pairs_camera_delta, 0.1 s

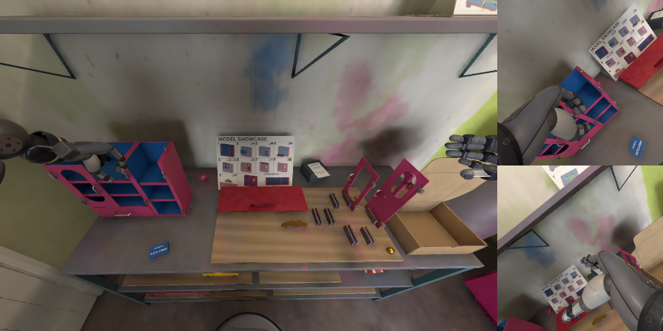R 375 -17 288, -77 -13 62, 59 -52 62, 96, tips 15 -12 123, 21 106 124, 4 106 125, -13 107 122, -28 104 102. L -392 24 487, 1 72 70, -20 68 -70, 23, tips 15 -28 125, 23 -65 125, 7 -66 125, -10 -41 66, -21 -39 60. Base. Camera 1569, 0 -73 -68

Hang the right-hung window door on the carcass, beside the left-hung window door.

R: position x=+1 y=+0 z=+0 thumb thumb_x=+0 thumb_y=+0 thumb_z=+0 | L: position x=+1 y=+0 z=+0 rotation rx=+0.0 ry=+0.0 rz=+0.0 grip=-1 thumb thumb_x=+0 thumb_y=+0 thumb_z=+0 index index_x=+0 index_y=-1 index_z=+0 middle middle_x=+0 middle_y=+0 middle_z=+0 ring ring_x=+0 ring_y=+0 ring_z=+0 little little_x=+0 little_y=+0 little_z=+0 | base forward=+0 left=+0 turn_left=-2.9
